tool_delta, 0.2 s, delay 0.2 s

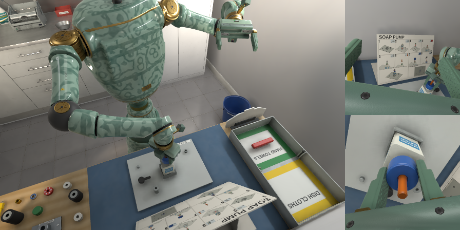R -49 684 340, 0 100 0, 83 0 -56, 39. L 212 335 581, -9 15 -98, -100 -4 9, 110. Base. Camera 1670, -3 77 64, 100 3 0

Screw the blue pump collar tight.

R500500500501500500512 L500500500
